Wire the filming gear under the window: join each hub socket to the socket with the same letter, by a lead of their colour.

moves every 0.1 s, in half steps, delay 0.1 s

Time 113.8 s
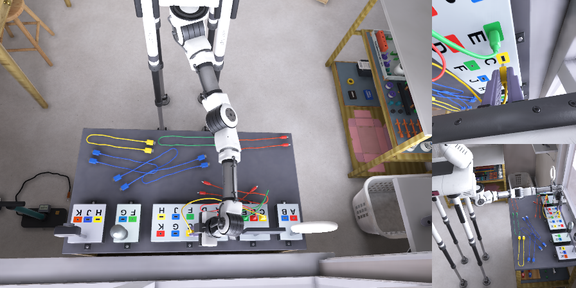C567 R510779282450587499502500400011e532729373

hold
hold
hold
R498504498502500500500
R498510498502498502500
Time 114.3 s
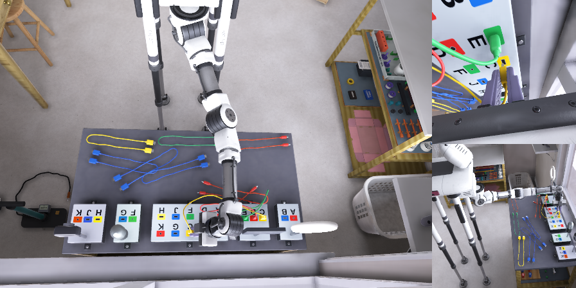C567 R510780281450587499502500400011e531728372

R498514498
R500516500502498500500
R498514500
R500512500
R500512500
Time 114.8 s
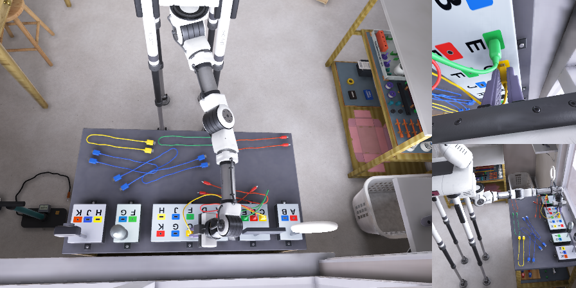C567 R509783281450586499503501400011e529728371

hold
hold
R500514502
R500518502
R500526502
R500532502
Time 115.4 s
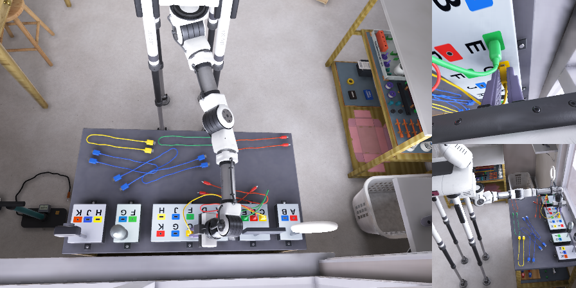C567 R509783281449586499503500400011e529729371

R500538502
R500542502
R500538502
R500536502
R500522502
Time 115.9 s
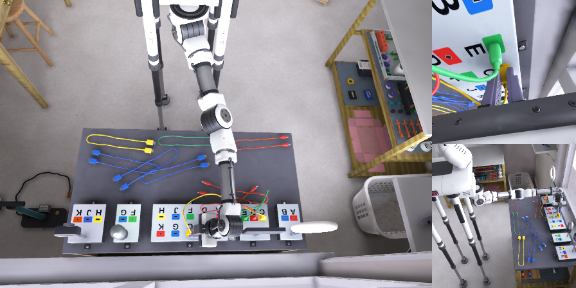C567 R509785281449586499503500400011e528728371

R500510502
R500504502
R500500502
hold
hold
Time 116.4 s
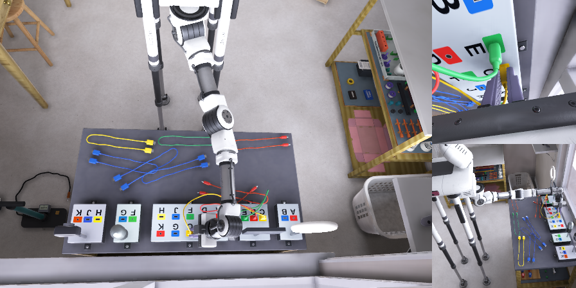C567 R509785281450587499503501400011e529729372

R500500502500500500510
R500500502500500500507
hold
hold
R500498500
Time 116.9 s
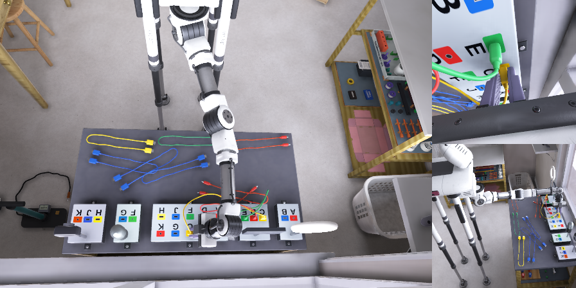C567 R509785281450587499503501400018e530730372

R502490500
R504478499
R508458501
R508440503
R505430507500498500500
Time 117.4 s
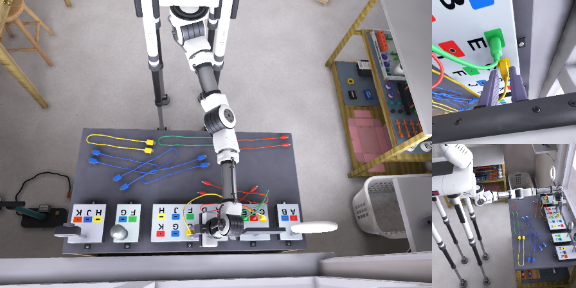C567 R511778281450587499503501400018e533727372

R499428510500492500500
R488438516502480500500e548514526
R475454523502468500497e553534534
R462474531504456499500e550554548
R452490536502448502500e542562547
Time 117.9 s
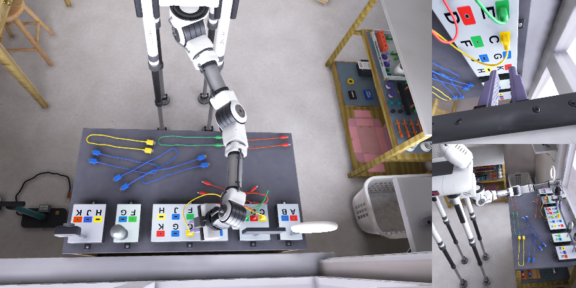C567 R508762286452587491521501402018e545734380

R449502541502444502500
R447506543504444499500
R447510543504444499500
R449514541504444499500
R453516540504442499500
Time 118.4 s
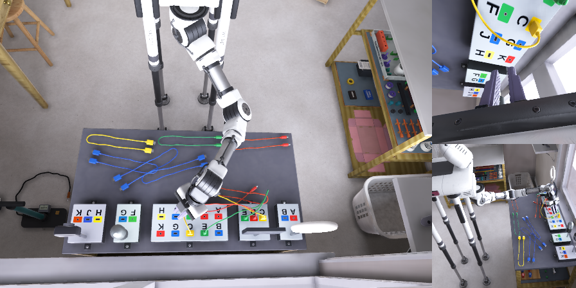C567 R494764297463588470567503426015e549750391

R453516542504442499500
R453518544504444499500e483532510
R453520544504444499500e478526503
R453522544504442499500
R453522544504442499500
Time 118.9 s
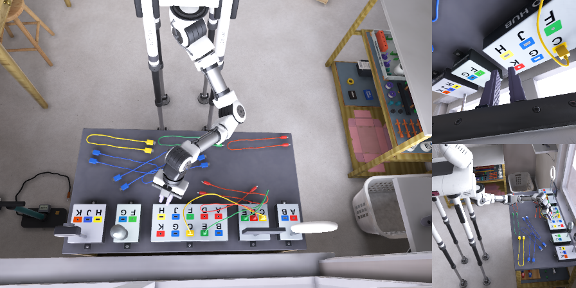C567 R482769309483589459595504470015e544759394

R455524544504442499500
R457526546506444497500
R457528546506444497500
R457530546504442499500e444518487
R457532544502442500500e455502481
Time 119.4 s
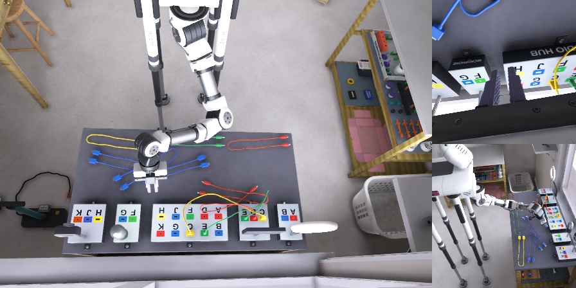C567 R470776321507591459597503523015e530765391

R459536543504444498500e483464464
R465540541504444498500e498438452
R472546536504446499500e494442456
R481550525504456499500e487474475
R490548515502468500500e485498492
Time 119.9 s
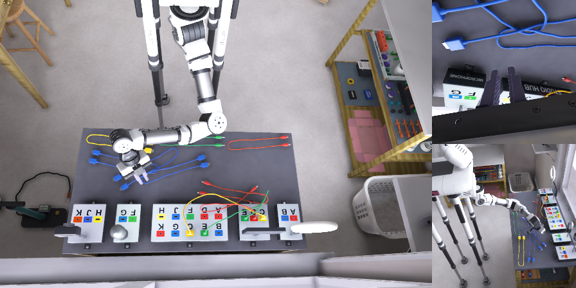C567 R461786331526592470574501567015e526755382

R497544506502482502500e496500499
R500536500e508490497
R503524496e511484495
R504514498500500500500e509486495
R502506498e506492497
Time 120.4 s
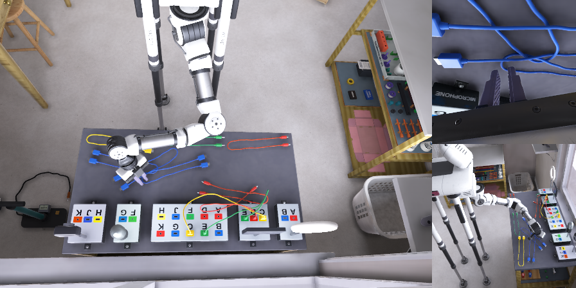C567 R460796332529592475566500575015e526753381

R500502500e502498500
Re502500500
hold
R500500500
R500502500e504494498
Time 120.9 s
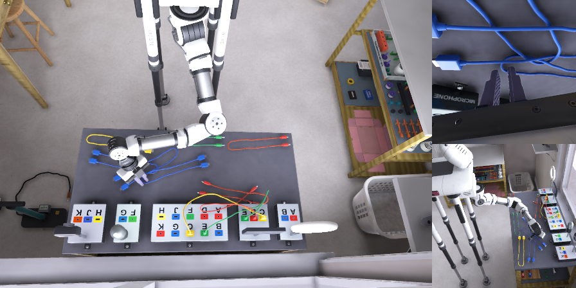C567 R460796332529592475566500575015e527752380

R500506500e505486495
R500506500e505484493
R500506500e505484493
R500506500e505486493
R500504498e505484493
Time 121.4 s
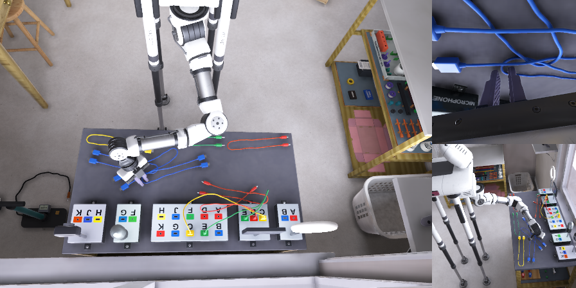C567 R460798332529592475566500575015e528749379

R500506500e503484494
R500506500e503486494
R500500500e500502500
Re499510504
hold
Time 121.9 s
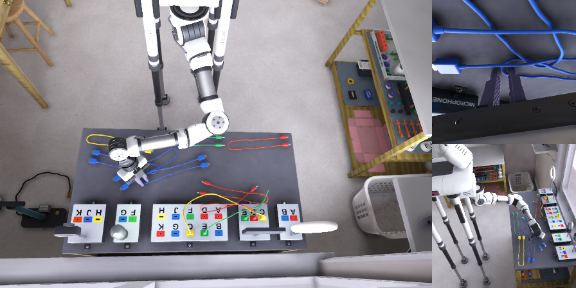C567 R460798332529592475566500575015e528747378

hold
hold
hold
R500500500500500500485
hold
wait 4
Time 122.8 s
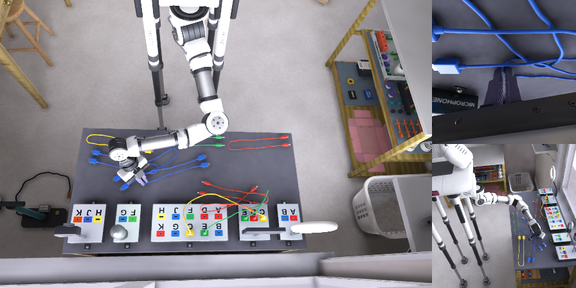C567 R460798332529592475566500576002e528747378

R500498500
R502482500500502500500e505480491
R502462502e512454482
R502434504500504500500e517420474
R504412503500506500500e520388469
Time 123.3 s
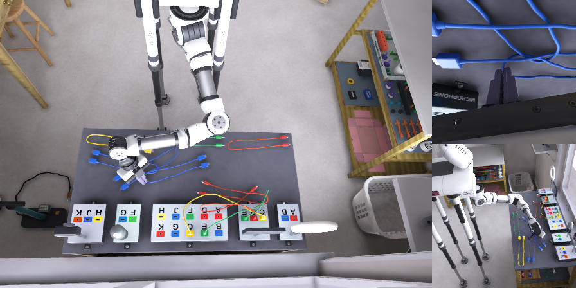C567 R461793332529592474567500575002e530738375

R506402503500508500500e521372473
R505402505502508500500e516370482
R505402505502506500500e513368490
R507402507500506500500e514392502
R509402509500506500500e513398510
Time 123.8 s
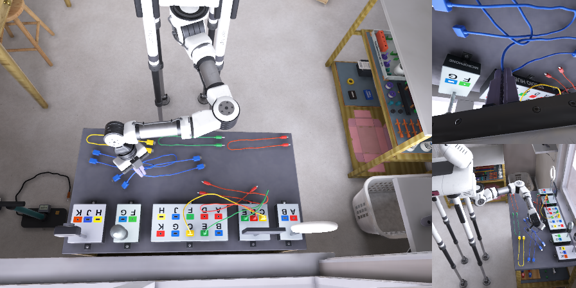C567 R462766334527592472571500570002e534705371

R511402509502506500500e512410515
R509402509502506500500e510416519
R509404509500506500500e511416525
R509402509500506500500e509426525
R509402509500504500500e509444523
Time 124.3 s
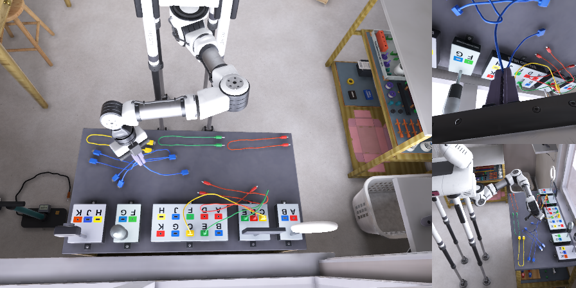C567 R465740336526592470576500565002e538682376

R509402505500504500500e506456519
R504402501500506500500e502458518
R502402500500506500500e496458517
R502402500500506498500e494460517
R504404501500506498500e494462517
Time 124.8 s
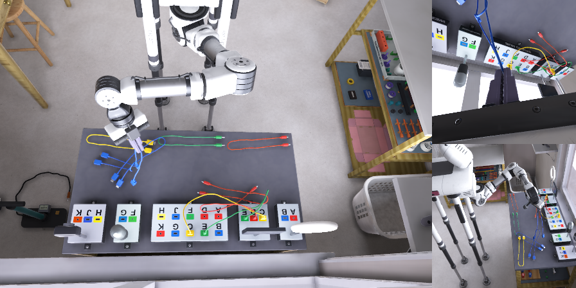C567 R466714338524592469579500561002e538670381

R510410503500506500500e501464520
R535430506500506500500
R564454512500506500500
R585472516500506500500
R593480517500508500500e575510549
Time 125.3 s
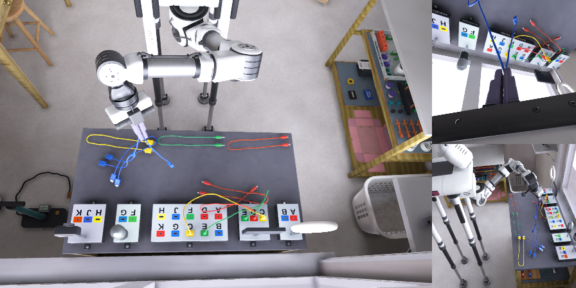C567 R475695340522592468583500556002e547666389

R593484517500508500500e573514553
R591488519500506500500e569520552
R581514516500504498500e563522551
R566544512500506498500e558514557
R556568509502506500500e553522554
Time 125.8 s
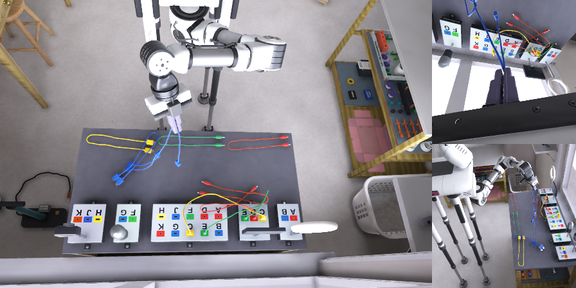C567 R499695344520592466586500551002e565671404

R550580510502506500500
R546586510500506500500
R545586508500506500500
R546586510500504500500e539556537
R543586509500506500500e536550542
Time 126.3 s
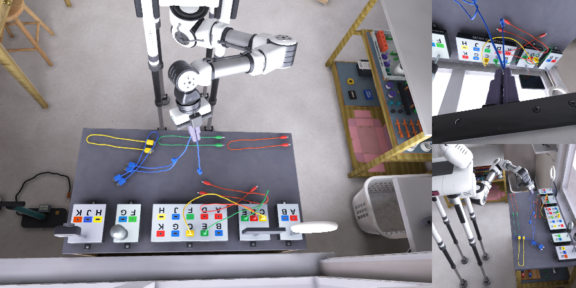C567 R512717346518592465589500546002e578685414

R535588508500510500500
R529592506500512500500
R531590508500512500500
R540586511500510500500e522554548
R548580514500508500500e521548558
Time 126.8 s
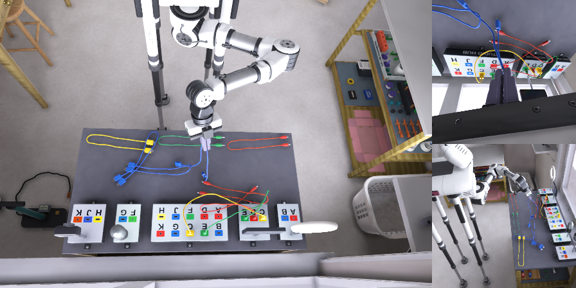C567 R522741348515592464593500538002e585701425

R556576515500506500500e522560566
R560574515500506500500
R560574515500506500500
R560574515500506500500
R560574515500506500500
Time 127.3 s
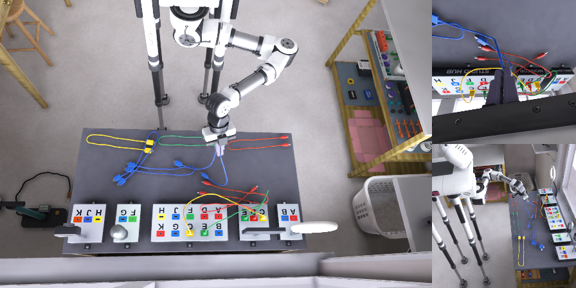C567 R537762352513592463595500532002e589715444

R562574514500506500500
R560570515500504500500
R542544511500502500500
hold
hold
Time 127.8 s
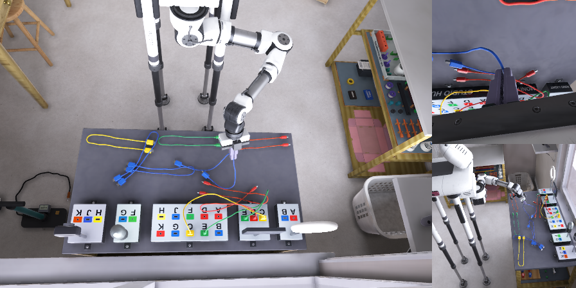C567 R551777355511592463596500528002e589723456

R498500500
hold
R508508501500502500500e501494508
R533534508500504500500
R556560513500506500500
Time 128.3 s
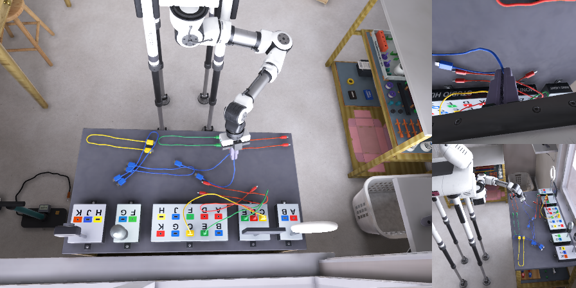C567 R552779355511592462596500527002e589723458

R567570516500506500500
R562566514500506500500
R548552512
R533536508500502498500e498502516
R519518506e501494506
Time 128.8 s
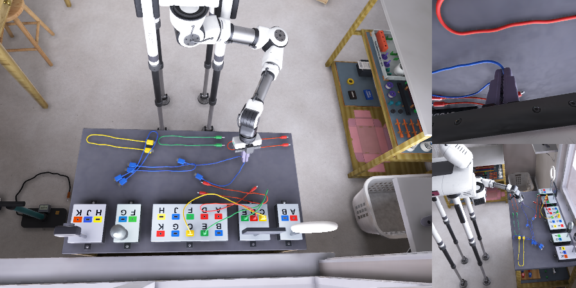C567 R567795359508592462597501523002e587728468

Re500498502
hold
hold
hold
R498500500500500500540
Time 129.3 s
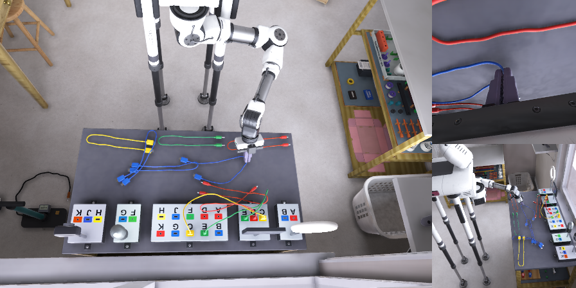C567 R569796359509592462597500523002e587728468

R500500500500500500540
R500500500500500500540
R500500500500500500540
R500500500500500500540
R500500500500500500533
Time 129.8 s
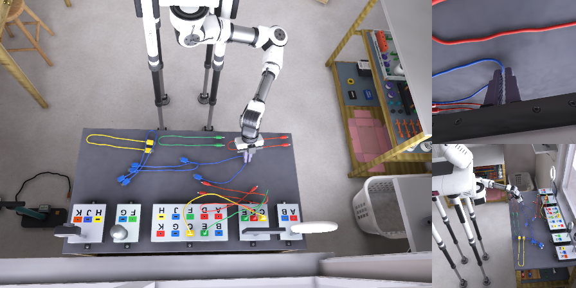C567 R569796359509592462597500523020e587728468

hold
hold
hold
hold
hold
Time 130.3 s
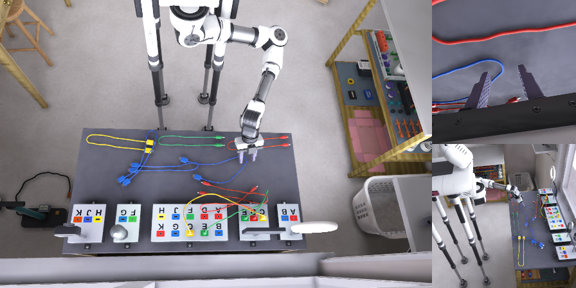C567 R569796359509592462597500523046e587728468

hold
R500494502
R499486504
R497472510
R496458517
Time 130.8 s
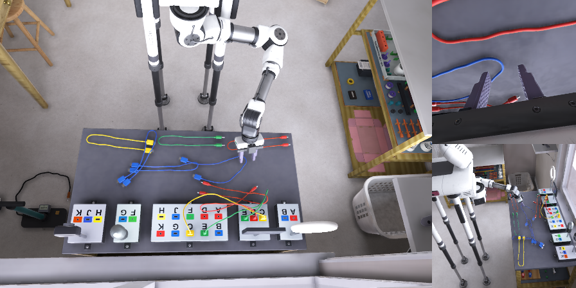C567 R568794360509592462597500523046e587726469

R496456519
R498468514
R499482508
hold
R500498500
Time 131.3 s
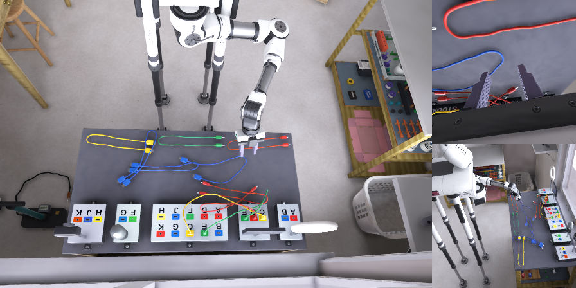C567 R568786364509592462597500523046e587723473

hold
hold
R496498497504498503500
R489494493509494509500
R478490487518486518500
R465490480527478525500e513484424
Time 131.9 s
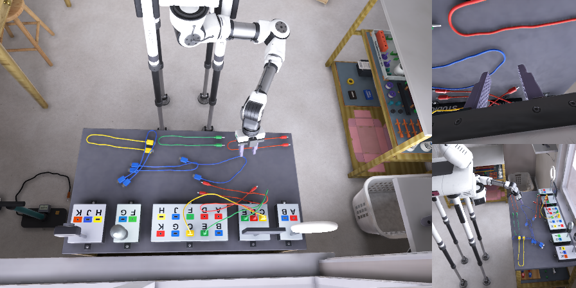C567 R566785363506594467596503526046e588722467

R454490474534474530500
R448492470536472532500
R446496469537472534500
R444498469537472536500
R443498467539472535500
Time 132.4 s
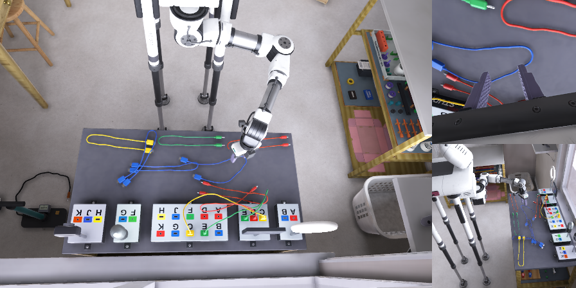C567 R553783355482598497584517552046e588722442

R445498467538472533486e480518418
R445500467537470534500e476520424
R445502465537470534500e473526431
R443504465537472534500e470532437
R445504465537472534500
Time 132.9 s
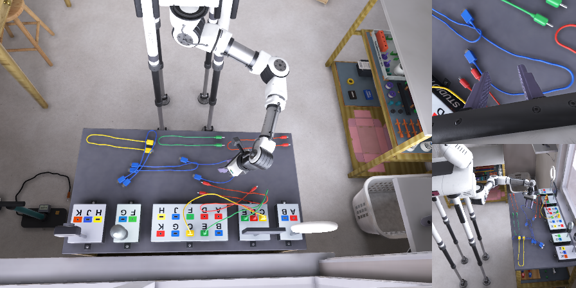C567 R538782346450584520560517578044e581729422

R447510466537470534500
R452518468536472532500
R461524475530476527500
R471526481523482521500
R485522490514488514500
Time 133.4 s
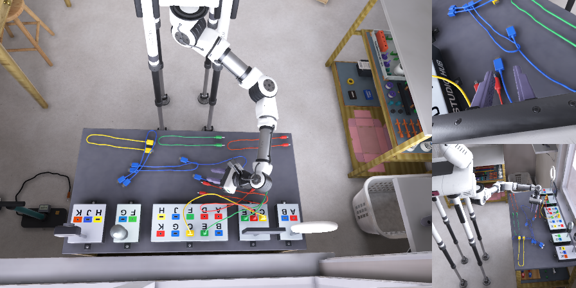C567 R526786338423558527536503593032e572740411

R493516495507494507500
R498508498
hold
hold
R492504503500500498497
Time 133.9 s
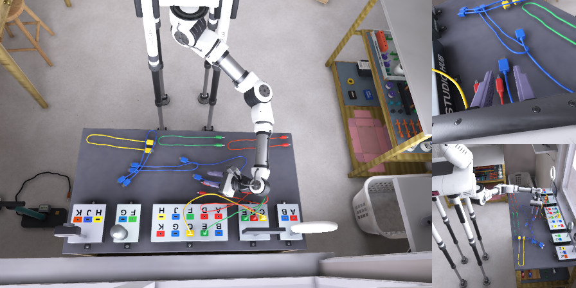C567 R524789337419552527532500595032e571742410

R483508506500500498497
R469512510500498500500e503506512
R461514511
R465518510498498500500
R477522507
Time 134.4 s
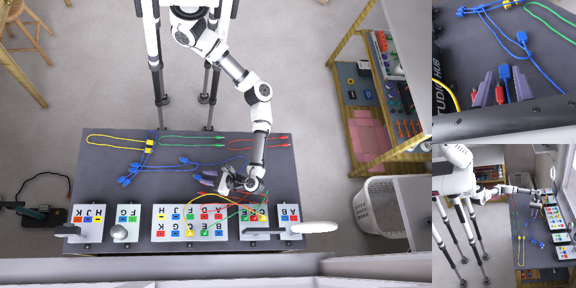C567 R517792339419553526531500595029e571745412

R488520503
R496516501
R500510500
hold
hold
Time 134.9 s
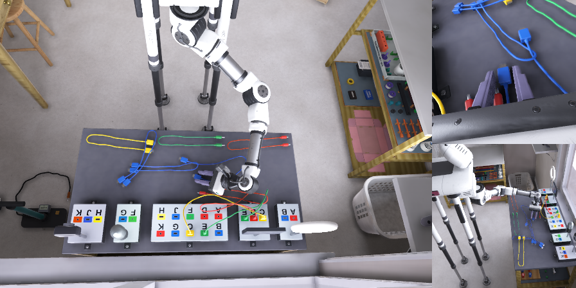C567 R515796340419553526531501595029e570747413

hold
R500500500500500500471
hold
hold
hold
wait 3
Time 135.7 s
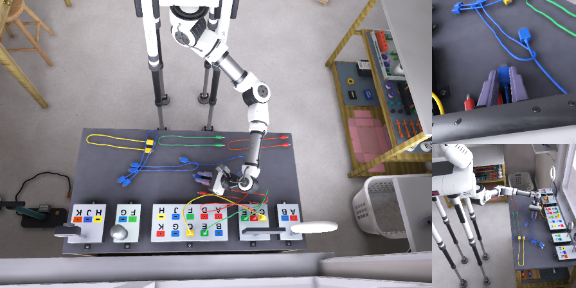C567 R515796340419553526531501595019e570747413

hold
R498498498500498500500
R491496495502496500500
R485496494502492500500
R483500492500490500500
R489500493500492500513
R496500497
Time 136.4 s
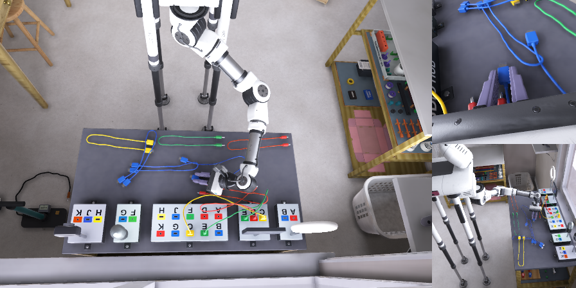C567 R512796338418553521524500597019e570748414

hold
hold
hold
hold
R500494500
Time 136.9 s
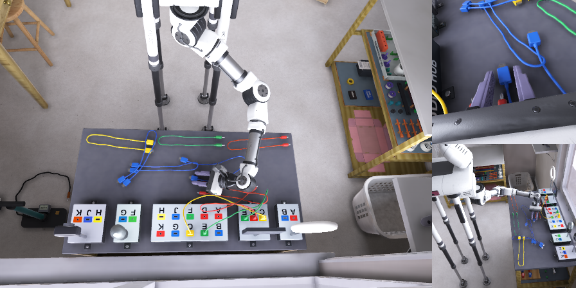C567 R512796338418553521524500597032e570748414

R502484500
R512474497
R527470493
R535474492e509478495
R533482492e507480495
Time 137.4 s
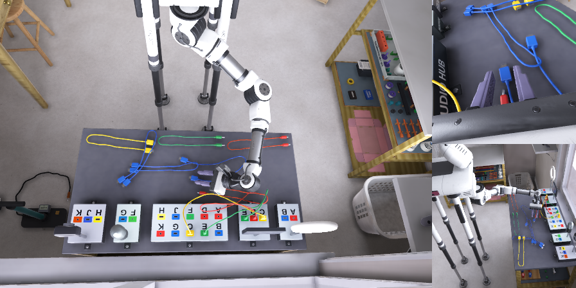C567 R516790337418553521524500597032e572744414

R524490495
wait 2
R500500500
hold
R496502501500498500500
R488506502500496500500
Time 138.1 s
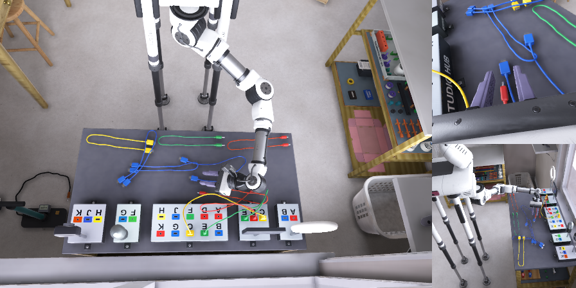C567 R519788336418553520524500597032e572743413

R478512505500494500500
R469518508498492500500
R467524508498492500500
R474526505
R484522502500498500500
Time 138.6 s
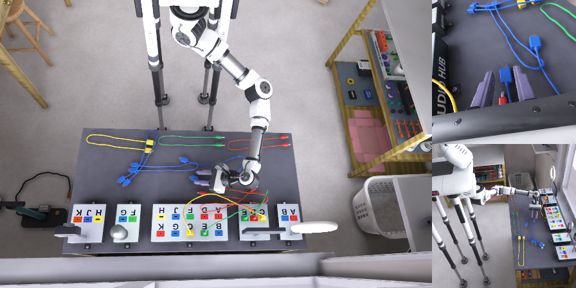C567 R512794338417553515518501598032e572748417

R492516501
R496510501
R498504500
hold
hold
R500500500500500500468
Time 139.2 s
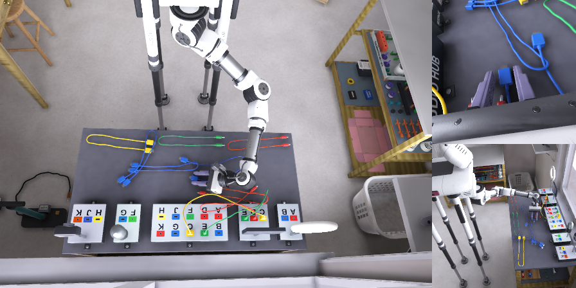C567 R511796338417553515518501598032e571749417

hold
hold
hold
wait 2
R500498500
R500492500
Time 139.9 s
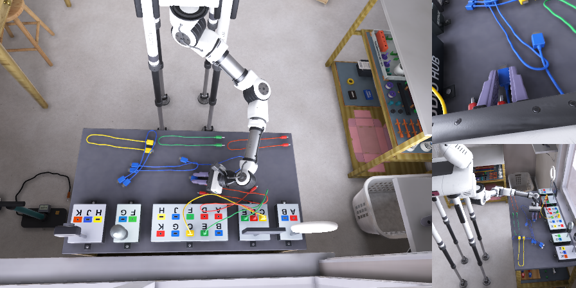C567 R511796338417553515518501598019e571749417

R500482500498502498500
R498462498491508493500e513470494
R493442495484514486500e517456490
R483426490475520479500e518440480
R470420486468526474500e512432468
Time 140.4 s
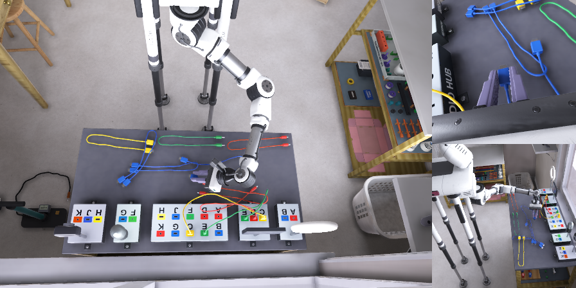C567 R509784337424563516528509596019e575740415

R457422477466528472500e502428455
R446428471464530470500e493426448
R435438466464530470500e480428438
R427448463464530468500e469430433
R422456457462530469500e459432431
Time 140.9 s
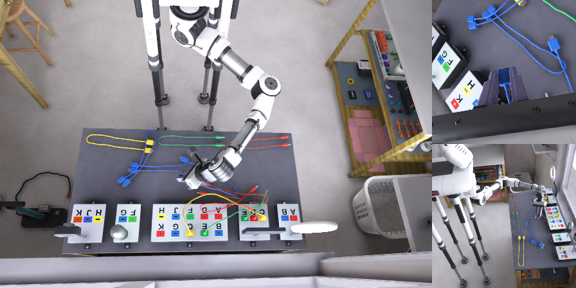C567 R494766329449586509558526578019e571721401

R418464454462530471500e449438430
R415472452464530470500e436442427
R415480450464530468500e429446430
R413488448462530469500e424448437
R413494447462530469500
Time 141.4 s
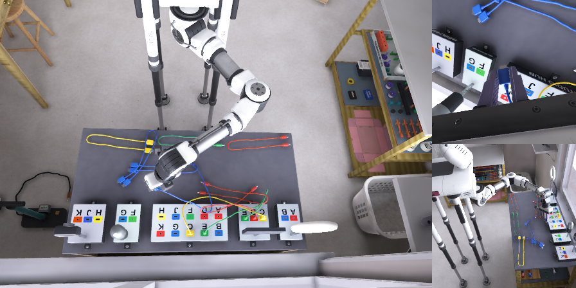C567 R470759316475596488584527547019e554705382

R414506444462530469500
R416514442462530471500
R424532441462530471500e410486457
R436548444464530468500
R452560452468526472500
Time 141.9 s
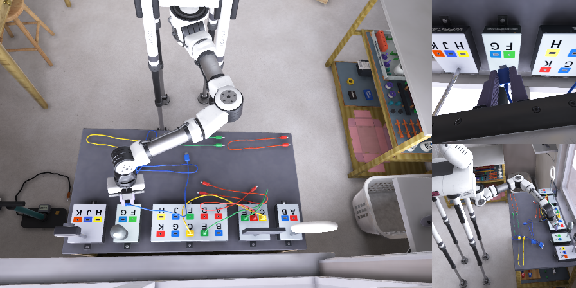C567 R449765301496591459598511514019e530700369

R469566462473522479500
R485560474482514486500e468522490
R496552484491508491500
R501536494
R502522498
